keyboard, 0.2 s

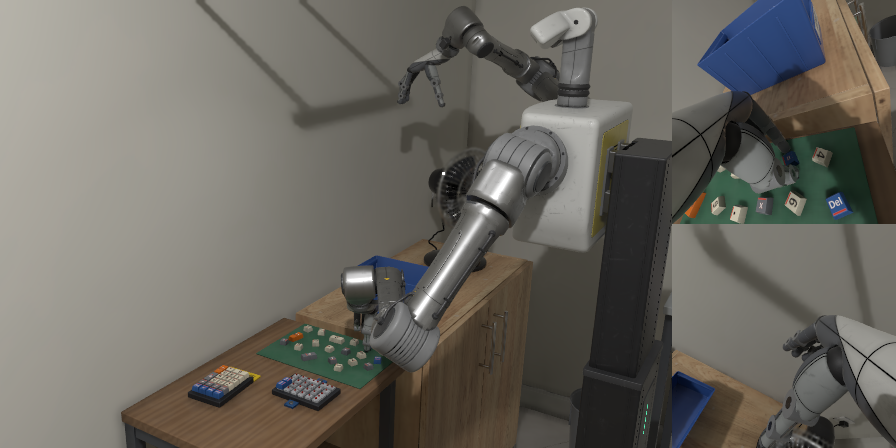R 236 266 1992, 0 100 0, -80 0 60, 104, tips 9 -10 133, 25 112 135, 7 113 135, -11 113 131. L 87 827 1643, 0 100 0, -14 0 -99, 10, tips 15 -32 135, 17 -69 136, 7 -47 80, -11 -43 71. Base. Camera 1647, 0 30 95, 100 -1 0

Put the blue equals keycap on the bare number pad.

L> f2 x8 thumb 0 -3 0 index 1 3 0
